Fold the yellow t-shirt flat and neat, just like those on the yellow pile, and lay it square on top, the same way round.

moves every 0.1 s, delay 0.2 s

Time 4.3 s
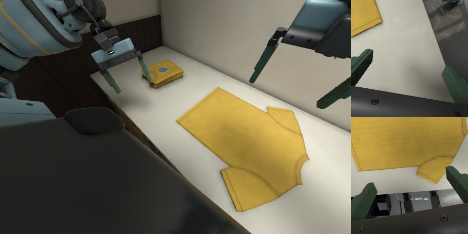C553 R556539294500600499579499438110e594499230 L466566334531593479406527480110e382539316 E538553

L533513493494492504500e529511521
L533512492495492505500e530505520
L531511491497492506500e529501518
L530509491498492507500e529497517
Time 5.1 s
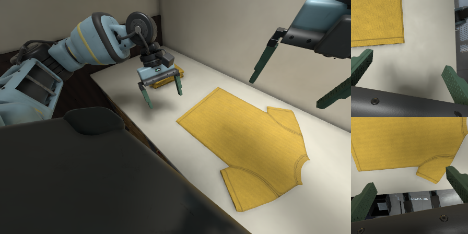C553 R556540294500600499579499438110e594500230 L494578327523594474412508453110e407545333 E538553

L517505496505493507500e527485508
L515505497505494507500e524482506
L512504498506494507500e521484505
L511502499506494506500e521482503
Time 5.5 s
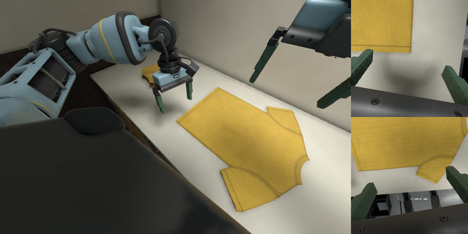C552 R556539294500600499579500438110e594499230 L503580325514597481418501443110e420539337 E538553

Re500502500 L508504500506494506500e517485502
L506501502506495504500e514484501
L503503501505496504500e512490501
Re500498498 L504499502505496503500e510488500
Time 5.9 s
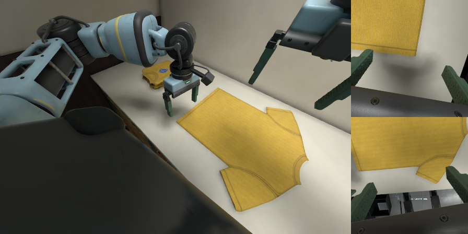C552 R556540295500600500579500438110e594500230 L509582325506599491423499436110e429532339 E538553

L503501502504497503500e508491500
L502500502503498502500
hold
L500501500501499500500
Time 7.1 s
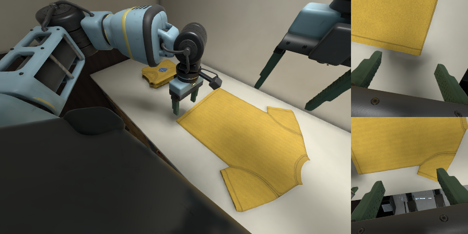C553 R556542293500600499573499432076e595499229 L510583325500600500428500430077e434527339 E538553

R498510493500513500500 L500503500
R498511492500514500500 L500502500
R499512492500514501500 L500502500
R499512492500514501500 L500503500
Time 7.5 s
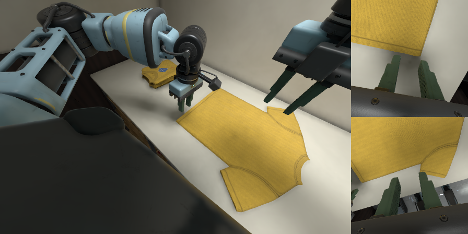C553 R555546290500600499559499419030e597500227 L510584325500600500428500430030e434527339 E538553

R498513492500515500500 L500503500
R498514491500516500500 L500503500
R498514491500517500500 L500503500
R499514491500517500500e503498494 L500503500
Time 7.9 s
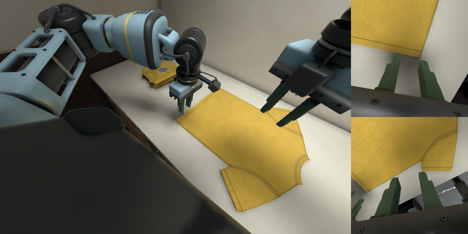C553 R554552286500600499540499408030e599501224 L510585325500600500428500430030e434528339 E538553

R499514491500517500500e502497494 L500503500e500498500
R498514490500517500500e503498494 L500503500
R497515490500518500500 L500503500
R498515491500518500500 L500504500
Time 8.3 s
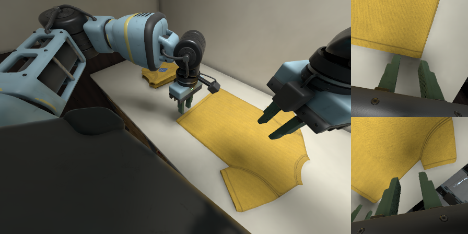C553 R554558282500600499514499401030e601500222 L510586325500600500429500430030e434528339 E538553

R498515491500518501500 L500504500
R499515490500518501500 L500503500
R499516490500518500500 L500503500
R498515490500518500500 L500504500
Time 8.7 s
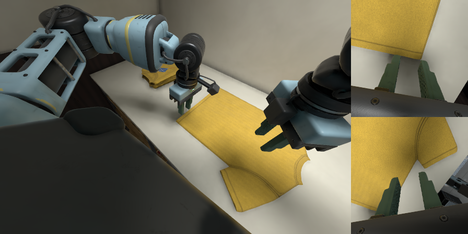C553 R553565278500600500487500401030e602500220 L510588325500600500428500430030e435528339 E538553

R497515490500518500500e506509499 L500504500
R498515490500518500500 L500503500
R499515490500518500500 L500503500499501500500
R498515490500518500500 L500504499
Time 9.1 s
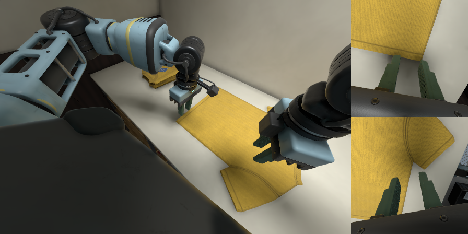C553 R552572274500600500460500408030e604502219 L510589325500600500428500430030e435529339 E538553

R497515490500517500500 L500504500500500500500
R498514491500517500500 L500503500
R499514491500517500500 L500502500
R498514492500516501500 L500503500
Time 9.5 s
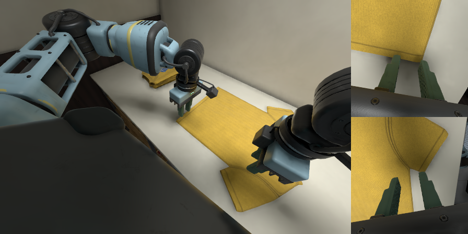C553 R551578269500600500437500423030e605504218 L510591325500600500428500431030e435530339 E538553

R498513491500515501500 L500503500
R499512492500515500500e499498500 L500503500
R499512492500514500500 L500503500
R498511493500514500500 L500503500
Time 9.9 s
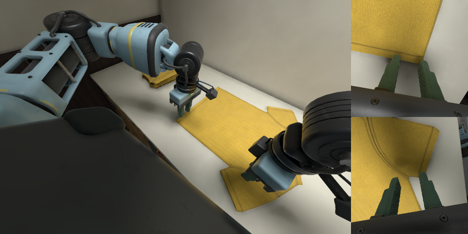C553 R550584265499600500419500441030e606505218 L510592325500600500428500431030e435530339 E538553

R498511493500513500500 L500503500
R499510493500512500500 L500502500
R499510494500511500500 L500502500
R499509494500511500500 L500502500
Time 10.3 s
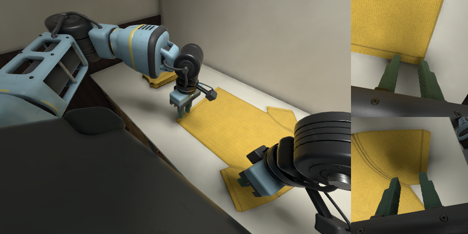C553 R549590262500600500409500459030e606505219 L510594325500600500428500431030e435531340 E538553

R499508495500510500500 L500502500
R499507495500508500500
L500501500
R500501499500501500500
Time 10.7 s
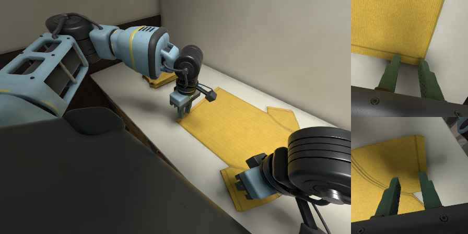C553 R549594259500600500403500475030e606506219 L510594325500600500428500431030e435531340 E538553

hold
hold
R499507500e498501504 L499506499
R499513500499500500500e497503507 L498513499
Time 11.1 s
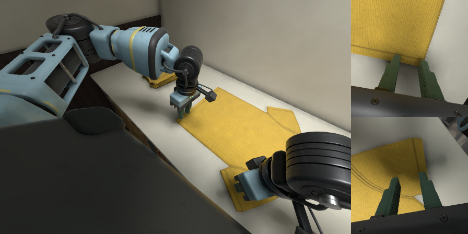C553 R549595259500600500402500479030e606506219 L510595325500600500428500431030e435532340 E538553

R499515500 L498516500
R499514500 L498514500
R499509500 L499508499
hold
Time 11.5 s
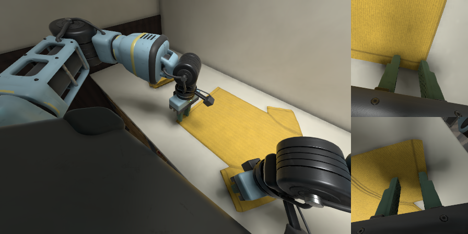C553 R548600259500600499402500479030e605508221 L509600325500600500428500431030e435534340 E538553

L500500500
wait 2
R500501500 L500501500
R500502500 L500503500
R500503500 L500503500
R500503500 L500503500
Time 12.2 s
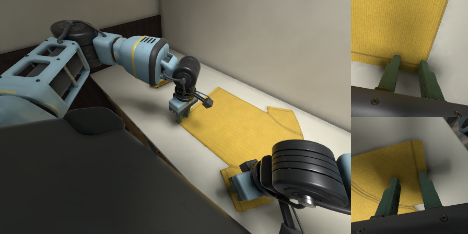C553 R548601259500600500402500479030e605509223 L509601325500600500428500431030e435535340 E538553

R500502500 L500503500
R500502500 L500503500
R500502500 L500503500
R500502500 L500503500
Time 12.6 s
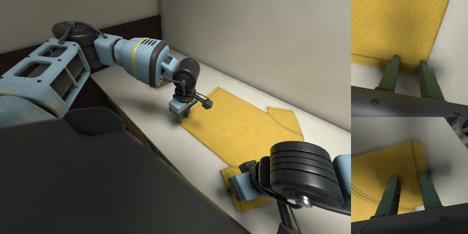C553 R548603259500600499402500479030e605510223 L509603325500600500428500431030e435535340 E538553

L500503500
R500501501
hold
hold
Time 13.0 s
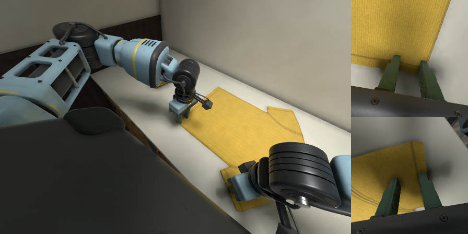C552 R548603259500600500402500479030e605510224 L509603325500600500428500431030e435536340 E538553

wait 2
R500501500
R500502500
R500502500
R500502500
R500503500
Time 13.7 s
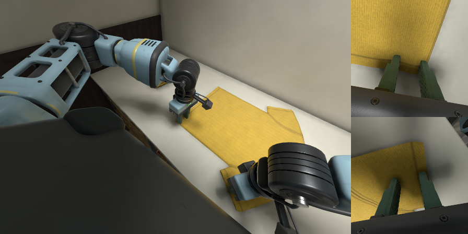C552 R548604259500600500402500479030e605511224 L509603325500600500428500431030e435536340 E538553

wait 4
R500502500500500500492 L500503500500500500492
hold
R501503500500500500492
R501503500500500500492 L499503499499500501492
R501503500500500500492
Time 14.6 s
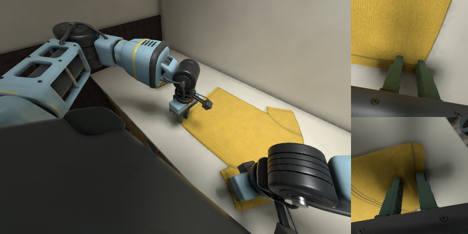C552 R548604259500600500402500479023e605511224 L509603325500600501428501430022e435536340 E538553

R500502500500500500494 L500503500499500500494
R500503500499500500496
R500503500499500500497 L499504500500500500497
hold
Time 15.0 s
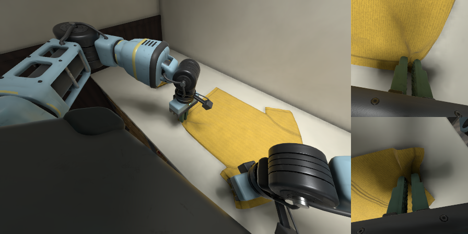C552 R548604259500600500402500479008e606511224 L509603325500600500428500430007e435536340 E538553

R501502500500500500497 L499503500500500501497
R501503500
L500503500
L500503500499500500500
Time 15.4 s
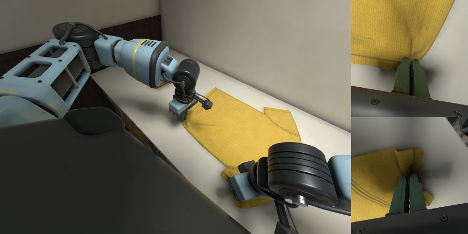C552 R548604259500600499402500479004e606511224 L509603325500600501428501430003e435536340 E538553

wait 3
R500502500
hold
R500503500
hold
hold
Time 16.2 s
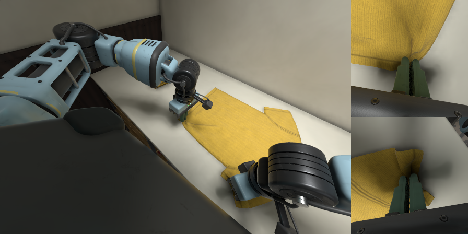C552 R548604259500600500402500479004e606511224 L509603325500600500428500430003e435536340 E538553

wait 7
R501499500500499500500 L499502500499500501500
R501495500499497501500 L499501500
R501492501499495502500 L500499500498500502500
R501490502499495502500 L500498501498500502500
R502489502499495501500 L500497501498500502500
R503488503498494501500 L501495501498501502500
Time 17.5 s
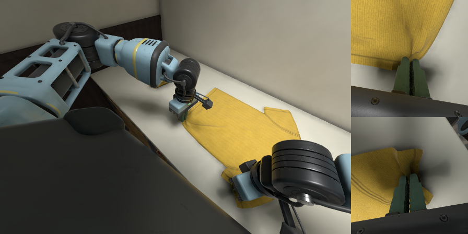C553 R548602259498600499403498475004e606511222 L509603325499600498428498430003e435536340 E538553

R504487504498494502500 L502495501498501502500
R505487505498494502500 L502495502498500503500
R506486506499493503500 L502495502498500503500
R507486506498492503500 L502495502497500503500
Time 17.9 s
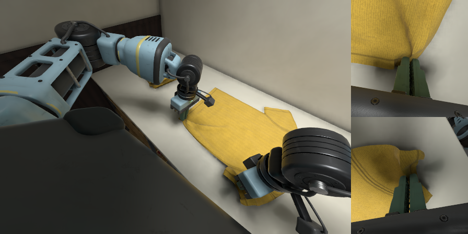C553 R550597260496600496406495467004e607510220 L510601325496600495428494431003e437535340 E538553

R507487507498492503500 L502495503497500503500
R509488509498493502500 L503495504498500503500
R510488510499493502500e501498497 L504496504498500503500
R511488511499492503500 L504496504497500503500
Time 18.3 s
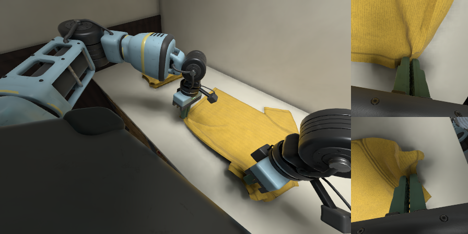C553 R552591263492599493410490457004e609510217 L510599327491599491429488431003e440534340 E538553

R512489512498492503500 L504496504497500502500
R512491512498492503500 L504496504497500502500
R513491513499492503500 L504496504497500503500
R514492513499493503500 L505497505498500503500
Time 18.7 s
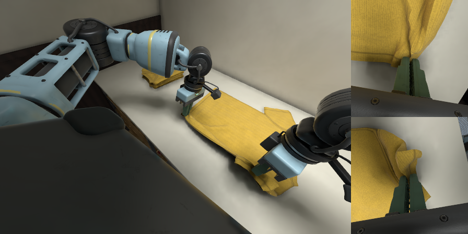C553 R557586268489599489416485447004e610510216 L512597328487598488429482432003e443534340 E538553

R514494513499493503500 L505498505498500503500
R513496514499493503500 L505498505497500503500
R513497513499493503500 L504498505498500503500
R512498512499493503500 L504499504498500502500
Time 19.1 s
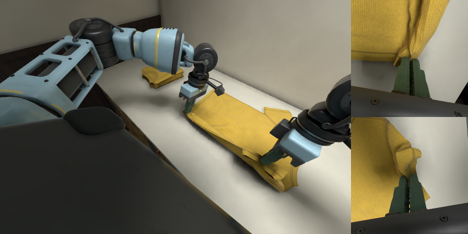C553 R563582273485598486424480438004e610513216 L514595330483597484430477432003e447534340 E538553

R512499512499494503500 L504499504498500502500
R511500511499494503500 L504500504498500502500
R510500510500495503500e497503507 L504500504498500502500
R510501509500495502500 L503500503498500502500
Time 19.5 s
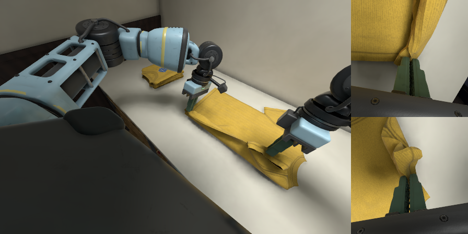C553 R569581279482597483431475432004e610516219 L516595332480596480431472433003e451534340 E538553

R508501508500496502500 L502500503498500502500
R506501507500496502500 L502500503
R504501504
L501500500
